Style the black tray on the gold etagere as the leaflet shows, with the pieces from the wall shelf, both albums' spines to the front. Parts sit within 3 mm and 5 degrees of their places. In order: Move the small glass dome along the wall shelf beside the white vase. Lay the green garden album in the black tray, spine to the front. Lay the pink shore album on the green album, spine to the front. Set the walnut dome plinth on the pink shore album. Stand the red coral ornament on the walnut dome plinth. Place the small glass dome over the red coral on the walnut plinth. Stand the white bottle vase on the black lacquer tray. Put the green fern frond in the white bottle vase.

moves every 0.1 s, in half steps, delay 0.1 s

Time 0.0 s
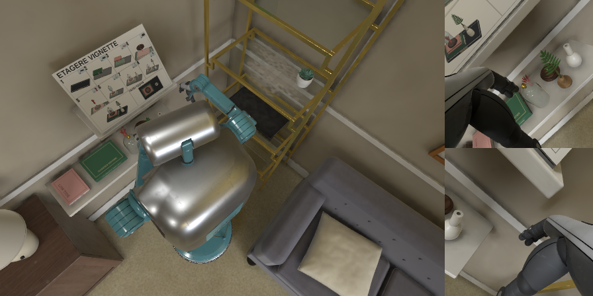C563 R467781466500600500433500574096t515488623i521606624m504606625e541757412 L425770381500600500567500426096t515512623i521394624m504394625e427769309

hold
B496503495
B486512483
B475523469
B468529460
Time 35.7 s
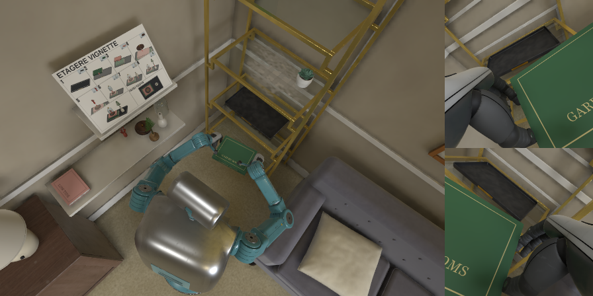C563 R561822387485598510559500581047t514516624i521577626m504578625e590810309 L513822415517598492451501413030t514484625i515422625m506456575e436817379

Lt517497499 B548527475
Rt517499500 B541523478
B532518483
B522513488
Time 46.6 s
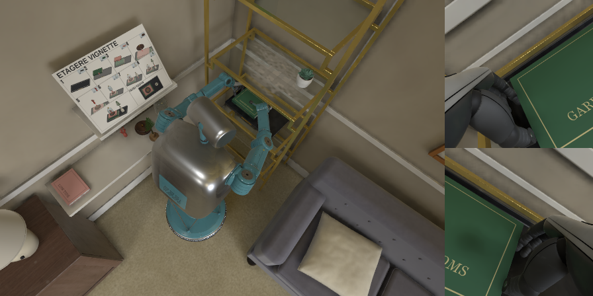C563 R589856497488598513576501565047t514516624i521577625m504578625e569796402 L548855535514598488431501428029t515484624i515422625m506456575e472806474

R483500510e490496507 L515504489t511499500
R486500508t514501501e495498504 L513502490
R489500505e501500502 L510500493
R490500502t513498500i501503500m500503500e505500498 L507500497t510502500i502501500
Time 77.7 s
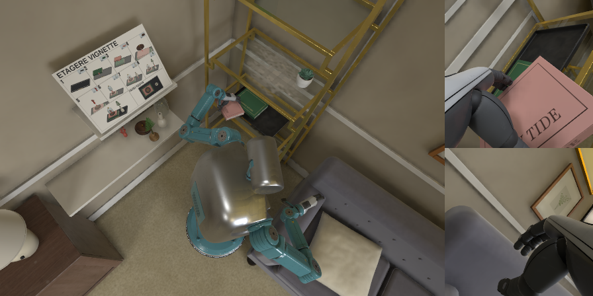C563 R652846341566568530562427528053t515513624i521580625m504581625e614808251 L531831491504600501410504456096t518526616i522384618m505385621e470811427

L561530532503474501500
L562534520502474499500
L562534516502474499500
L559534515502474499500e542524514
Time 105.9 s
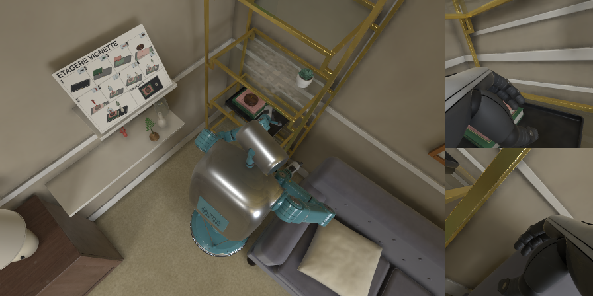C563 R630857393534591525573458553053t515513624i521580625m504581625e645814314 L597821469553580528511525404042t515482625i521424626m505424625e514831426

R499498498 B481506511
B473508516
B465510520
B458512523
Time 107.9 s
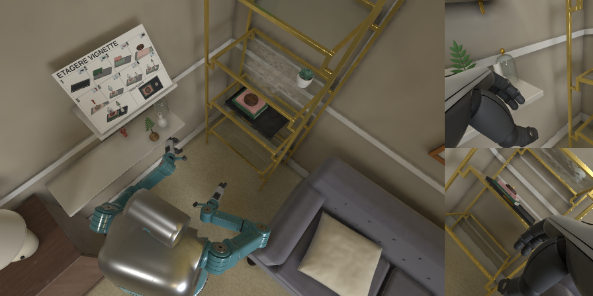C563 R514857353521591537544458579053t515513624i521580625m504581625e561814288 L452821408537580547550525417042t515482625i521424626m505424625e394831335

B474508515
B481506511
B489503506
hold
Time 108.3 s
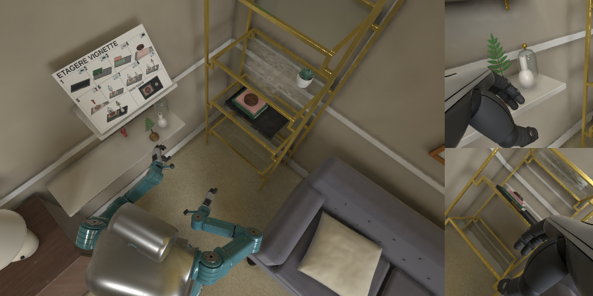C563 R502857346519591538540458581053t515513624i521580625m504581625e552814283 L438821397534580549554525420042t515482625i521424626m505424625e384831321

hold
hold
hold
hold
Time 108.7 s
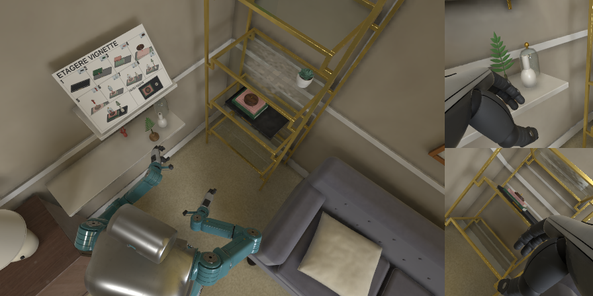C563 R502857346519591538540458581053t515513624i521580625m504581625e552814282 L437821397534580549555525420042t515482625i521424626m505424625e383831320

hold
L479506503503496497500
L454512506505490491500
L430520510507484486500
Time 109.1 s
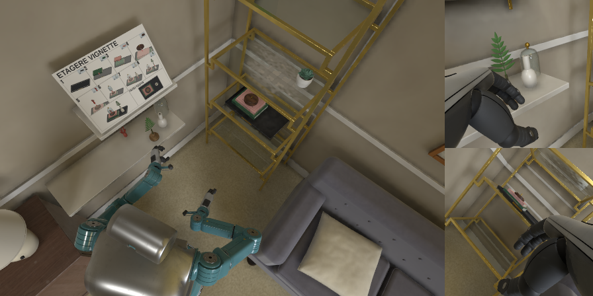C563 R502857346519591538540458581053t515513624i521580625m504581625e551814282 L436822397534580550556525421042t515482625i521424626m505424625e382831320

L414524513510482482500e441516459
L403528514511480482500e434512453
L401528515511478482500e440510451
L404526515511478482500e451506454
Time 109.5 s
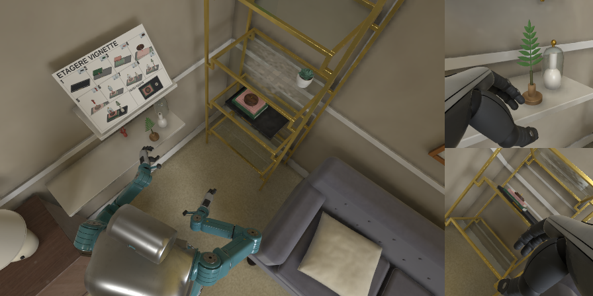C563 R502857345519591538540458581053t515513624i521580625m504581625e551814282 L419826400537572559568523430042t515482625i521424626m505424625e371834311

L407526518511478482500e458504460
L413520527510480482500
L420512532510480482500
L425506539510480484500
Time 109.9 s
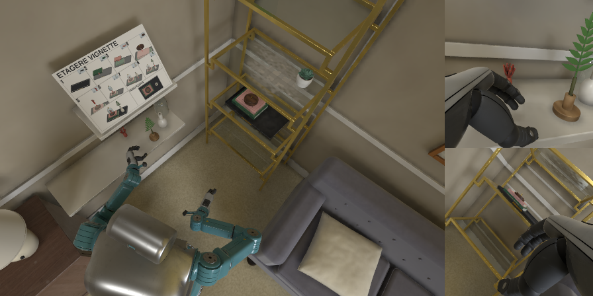C563 R502857345519591538540458581053t515513624i521580625m504581625e551814282 L399831405536562570580517443042t515482625i521424626m505424625e361835303

L429506541510482484500e490496502
L429504541509482485500e491494509
L429504541509482485500e497494512
L431504542509482485500e502496514
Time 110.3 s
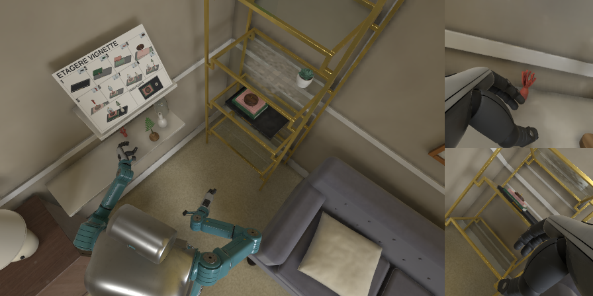C563 R502857345519591538540458581053t515513624i521580625m504581625e551814282 L383832414533553578589510456042t515482625i521424626m505424625e359834303

L435504541509482485500e504496518
L445502534508484488500e505496515
L459502525507488490500
L479500512
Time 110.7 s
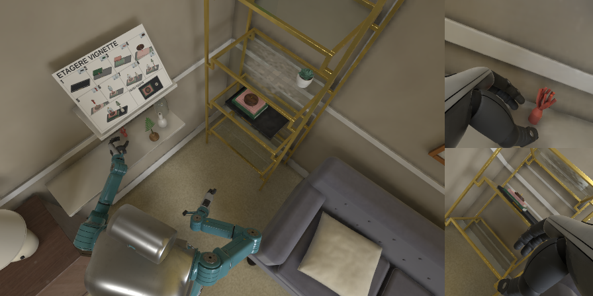C563 R502857345519591538540458581053t515513624i521580625m504581625e551814282 L369832422528545585594503467042t515482625i521424626m505424625e359833306

hold
L500500500
hold
L501500502
L504504509
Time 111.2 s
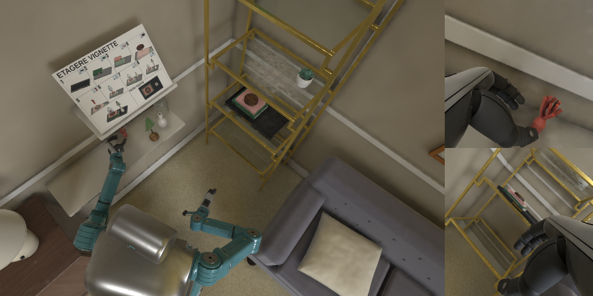C563 R502857345519591538540458581053t515513624i521580625m504581625e551814282 L366832424527543586595501470042t515482625i521424626m505424625e360833307

L507510519
L511516528
L511518534
L511518534
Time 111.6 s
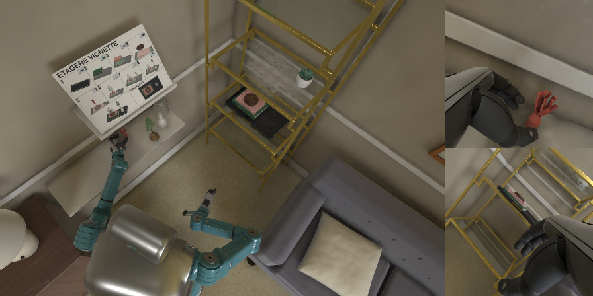C563 R502857345519591538540458581053t515513624i521580625m504581625e551814282 L368835429527543586595501470042t515482625i521424626m505424625e362833310

L509516529
L506510522
L504506514
hold
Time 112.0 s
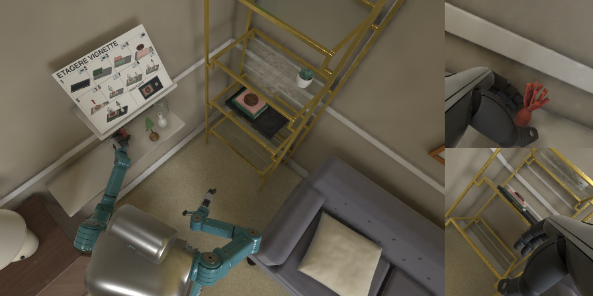C563 R502857345519591538540458581053t515513624i521580625m504581625e551814282 L370838434527543586595501470042t515482625i521424626m505424625e366831315

hold
hold
L500500500t500493500i500505500m500505500
hold
Lt500494500i500506500m500505500
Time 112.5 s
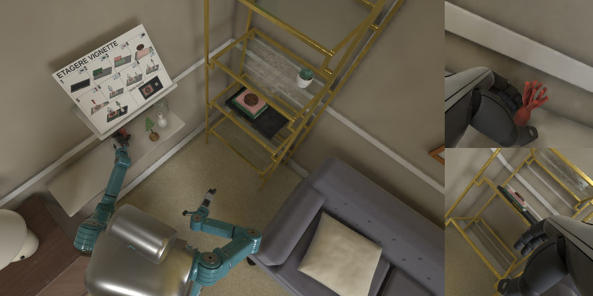C563 R502857345519591538540458581053t515513624i521580625m504581625e551814282 L370838435527543586595501470037t515479625i521427626m505427625e367831316

Lt500495500i500506500m500505500
Lt500495500i500506500m500505500
Li500506500m499505500
Lt500495500i500506500m499505500
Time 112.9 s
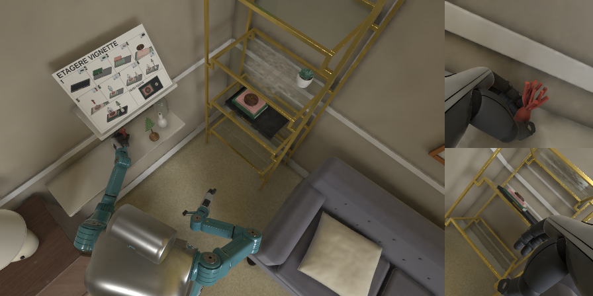C563 R502857345519591538540458581053t515513624i521580625m504581625e551814282 L370838435527543586595501470023t515472625i521434626m505433625e367831316

Lt500496500i500506500m500505500
Lt500498500i500502500m500505500
Lt500497499i500503499m500501499
Lt501493498i500505498m500501499
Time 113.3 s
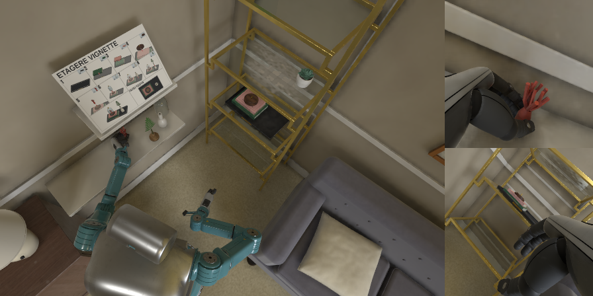C563 R502857345519591538540458581053t515513624i521580625m504581625e551814282 L370838435527543586595501470018t515471625i521438626m504438626e367831316

Lt501491497
hold
Lt500492498i500505499m500502499
hold
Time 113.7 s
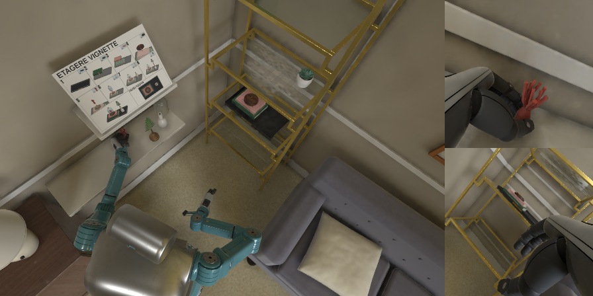C563 R502857345519591538540458581053t515513624i521580625m504581625e551814282 L370838435527543586595501470016t515469624i521438626m504437625e367831316

hold
hold
hold
L501500502
hold
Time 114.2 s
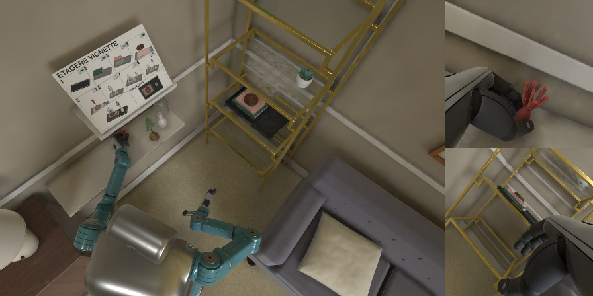C563 R502857345519591538540458581053t515513624i521580625m504581625e551814282 L370838435527543586595501470016t515469624i521439626m504437625e367831316

hold
hold
L500494500
L502486499
L502474495500498500500e493496503
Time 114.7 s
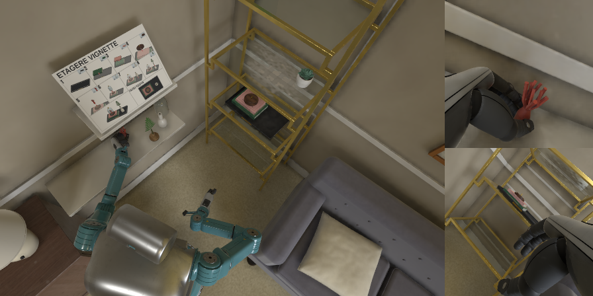C563 R502857345519591538540458581053t515513624i521580625m504581625e551814282 L370838435527543586595501470016t515469624i521439626m504437625e367831316

L502466486500494500500
L505462467500488500500
L508466446500480500500
L513470428500474500500
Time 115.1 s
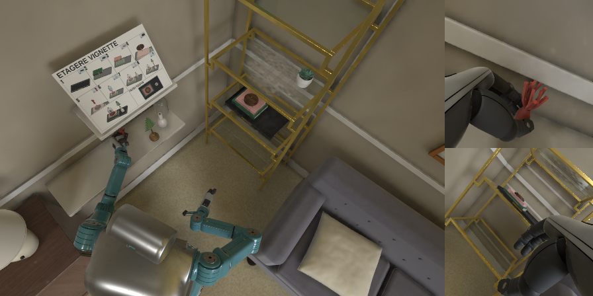C563 R502857345519591538540458581053t515513624i521580625m504581625e551814282 L371831431523543587597501474016t515469624i521439626m504437625e367831315

L515472416500470500500e534524464
L513472413500470500500e532520468
L514474415500468500500e516512477
L515476416500468500500t502493498e509506485
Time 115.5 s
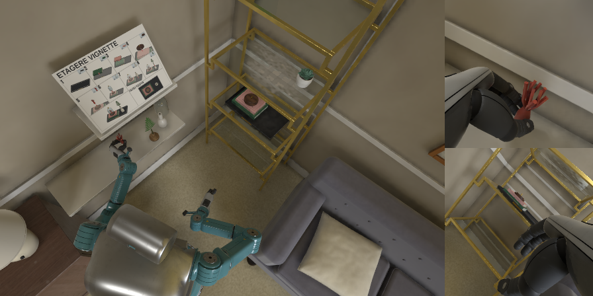C563 R502857345519591538540458581053t515513624i521580625m504581625e551814282 L372825415505543590600501494016t515469624i521439626m504437625e374836308

L514476419500470500500e503502492
L513480432500476500500e506502495
L511484451500482500500
L505492473500488500500
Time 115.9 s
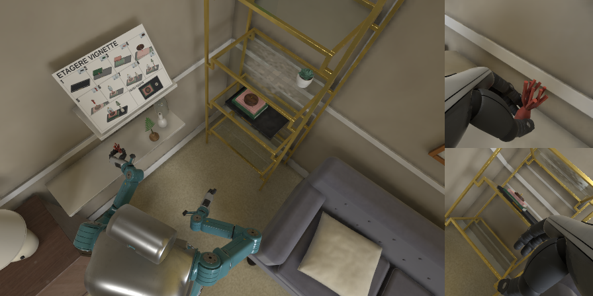C563 R502857345519591538540458581053t515513624i521580625m504581625e551814282 L374819398487542590599501514016t516469624i521439626m504437625e375837305

hold
hold
hold
B501499499
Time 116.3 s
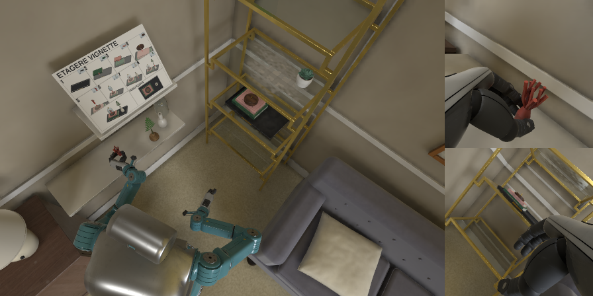C563 R502857345519591538540458581053t515513624i521580625m504581625e551814282 L375818395482542589598501519016t516469624i521439626m504437625e377838305

B502491489
B505478471
B507464455
Lt500494499i499506498 B508457447
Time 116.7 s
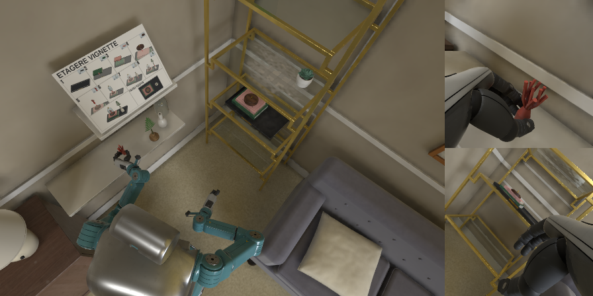C563 R510857343520591537543458580053t515513624i521580625m504581625e557814278 L385819397486543589599501515016t516469624i521439626m504437625e384838307

B508459449
B506469460
B504484479
B503497493
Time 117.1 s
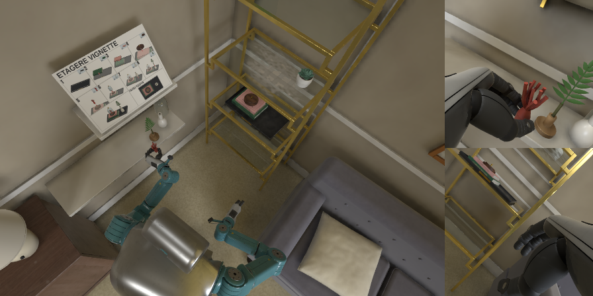C563 R543857329525591534555458572053t515513624i521580625m504581625e579814258 L427818401499542591600501501016t515470625i521439626m504437625e411838313

B508504493
B517506485
B527506477
B536507469
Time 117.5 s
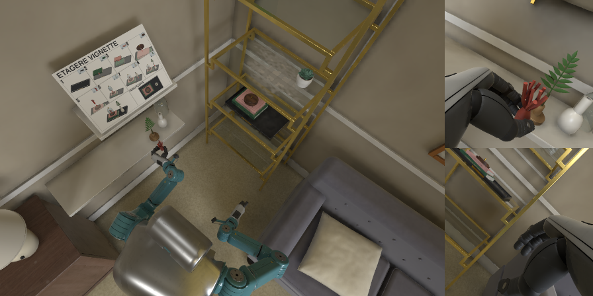C563 R546857330526591533557458570053t515513624i521580625m504581625e581814257 L433818406502542591600501497016t515470625i521439625m504437625e415838318

B544508462
B550509457
B555510452
B560511447
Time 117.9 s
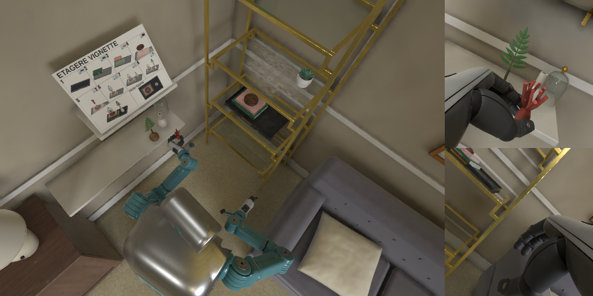C563 R561857338530591530564458564053t515513624i521580625m504581625e587814262 L457818426512542590599501486016t515470625i521439625m504437625e430838341

B564512444
B566512443
B566512442
B566512442
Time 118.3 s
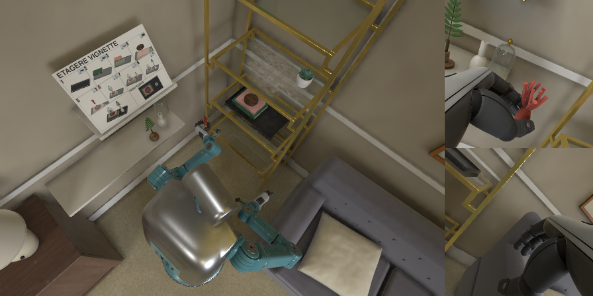C563 R584857347535591524574458552053t515513624i521580625m504581625e597814267 L497819451527543586595501470016t515470625i521439625m504437625e455838372

B565512443
B563511445
B558511449
B553510453
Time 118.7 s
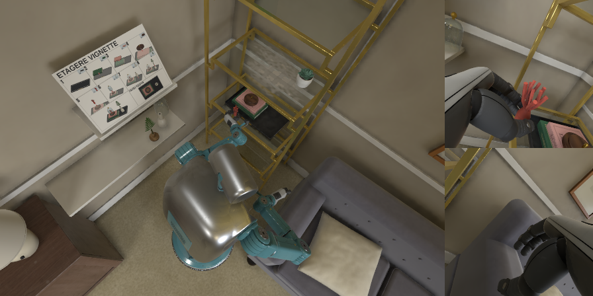C563 R610857351538591518582458538053t515513624i521580625m504581625e609814271 L542819469542543580588501453016t515470625i521439625m504437625e487838399

Lt500492498 B547509458
B541508464
B533507471
B525506479
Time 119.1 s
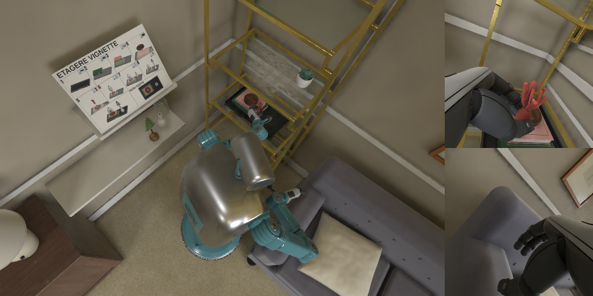C563 R629857351540591512587458527053t515513624i521580625m504581625e617814272 L578819477552543574582501442016t515470625i521439625m504437625e514838415

B516504486
hold
hold
hold
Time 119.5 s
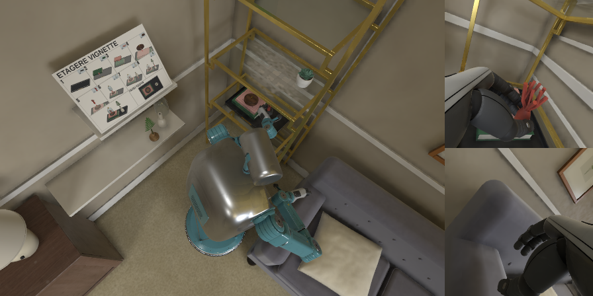C563 R636857351541591510588458523053t515513624i521580625m504581625e620814272 L591819480555543571579501438016t515470624i521439625m504437625e524838420

hold
hold
hold
L490504516500494500500
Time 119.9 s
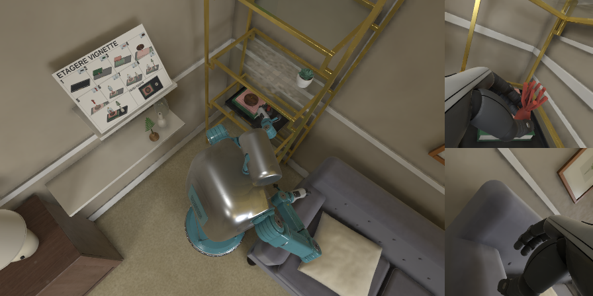C563 R636857351541591511588458523053t515513624i521580625m504581625e620814272 L590819479555543572579501438016t515470624i521439625m504437625e523838419

L479510536501486502500
L467514557501478502500
L457518570501472502500e504492523
L454520576501468502500e506488528
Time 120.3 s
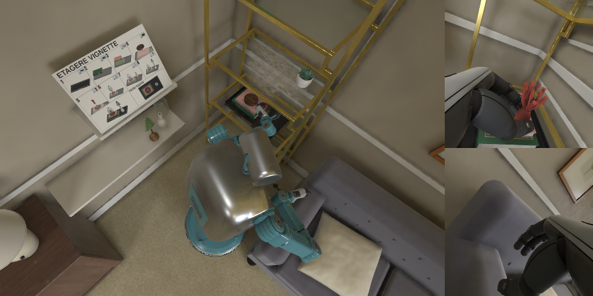C563 R636857351541591511588458523053t515513624i521580625m504581625e620814272 L586820486548543576584502446016t515470624i521439625m504437625e523837421

L453520579502468504500e509486529
L453520579502468504500e513484529
L454522578502468504500e519482531
L463522568501468502500e524480529
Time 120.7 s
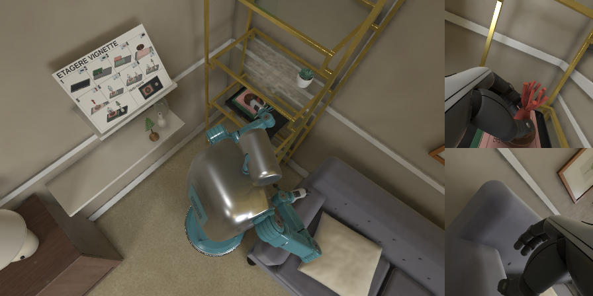C563 R636857351541591511588458523053t515513624i521580625m504581625e620814272 L575825504528543586594504467016t515470624i521439625m504437625e525834427

L472524555501470502500
L486524533501474502500
L497520512500482500500e534490498
L503512501500490500500
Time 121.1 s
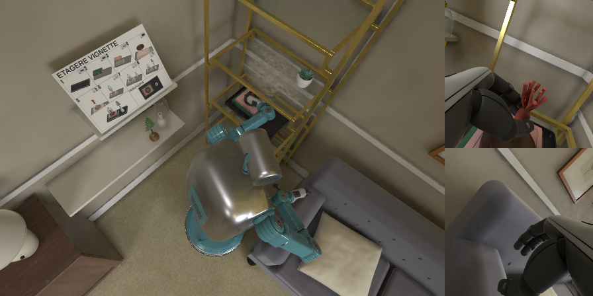C563 R636857351541591511588458523053t515513624i521580625m504581625e620814272 L568830516508542590599506488016t515470624i521439625m504437625e531830432

hold
hold
hold
hold
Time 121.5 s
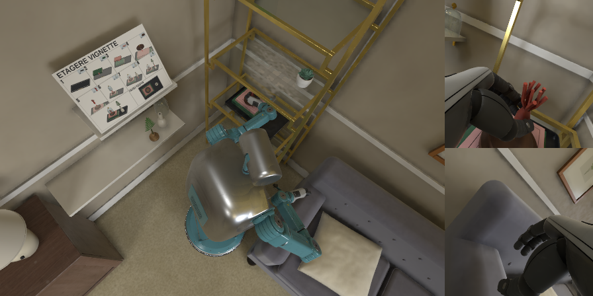C563 R636857351541591511588458523053t515513624i521580625m504581625e620814272 L568831516504542591600506493016t515470624i521439625m504437625e534829431

hold
L499500498
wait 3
L501502502499500498500
L501504502497500497500
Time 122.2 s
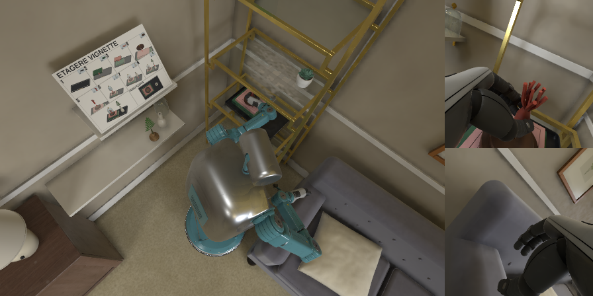C563 R636857351541591511588458523053t515513624i521580625m504581625e620814272 L568831516504542591600506492016t515470624i521439625m504437625e534830431

L501508502497500497500
L501512502497500497500
L501518502
L500520500t502492498m500501500
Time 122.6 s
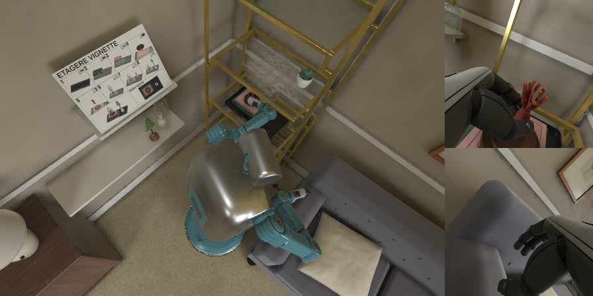C563 R636857351541591511588458523053t515513624i521580625m504581625e620814272 L568834516505544590600504492016t515470624i521439625m504437625e534830431

L500520500
L500520500
L500516500
L500510500t501494499i500504499
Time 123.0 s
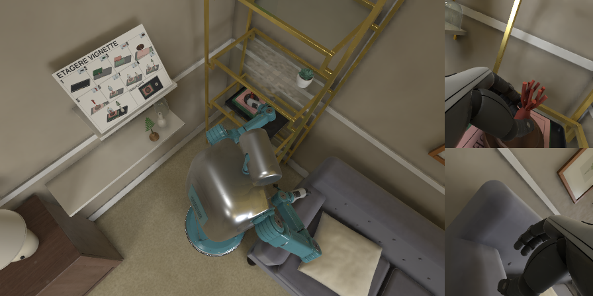C563 R636857351541591511588458523053t515513624i521580625m504581625e620814272 L568838516505544590600504492016t515469624i521439626m504437625e534830430

L500504500t500498500i500501500m500501500
Lt500501500i500499500m500499500
Lt500501500i500499500m500498500
Lt500502500i500498500m500497500
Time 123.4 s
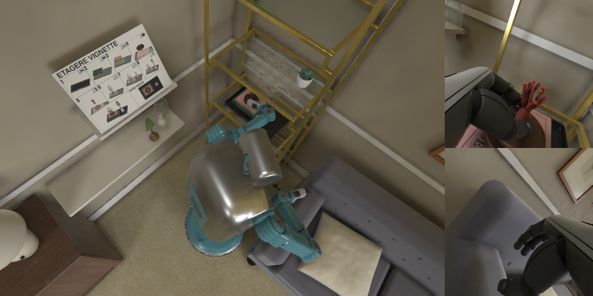C563 R636857351541591511588458523053t515513624i521580625m504581625e620814272 L568839516505544590600504492019t515471625i521438626m504437625e534830430

Lt500502500i500498500m500497500
Lt500505500i500493500m500495500
Lt500510500i500488500m500490500
hold
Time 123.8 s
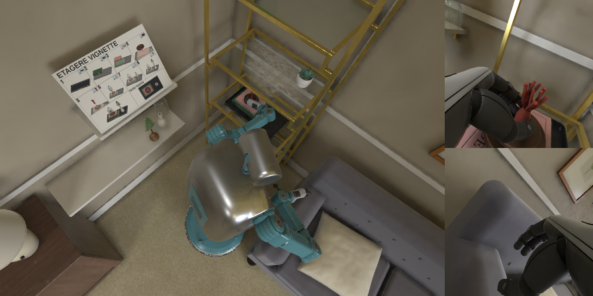C563 R636857351541591511588458523053t515513624i521580625m504581625e620814272 L568839516505544590600504492027t515475625i521433626m504432625e534830430

hold
hold
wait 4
L500498496
L499496489
